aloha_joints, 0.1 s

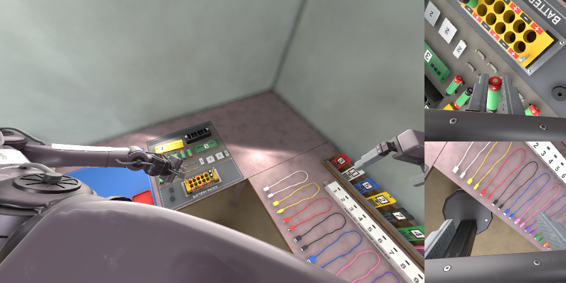R joints -19 130 25 116 -73 33 137, 418 -324 1256, 0 0 -100, 0 -100 0, 110. L joints 30 77 -81 114 -17 -24 0, 375 275 903, 38 -20 -90, -90 14 -41, 17. Torso joints 907. Base. Head 20 54. Camera 123 26 1608, 54 20 -81, 34 -94 0
[0.523, 1.344, -1.410, 1.982, -0.305, -0.417, -0.001, 0.15, -0.331, 2.260, 0.441, 2.026, -1.267, 0.580, 2.387, 1.00, 0.907, 0.000, 0.000, 0.000, 0.351, 0.950]

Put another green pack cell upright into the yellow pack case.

[0.421, 1.368, -1.423, 1.996, -0.016, -0.322, 0.128, 0.09, -0.331, 2.260, 0.441, 2.026, -1.267, 0.579, 2.387, 1.00, 0.907, 0.000, 0.000, 0.000, 0.351, 0.949]
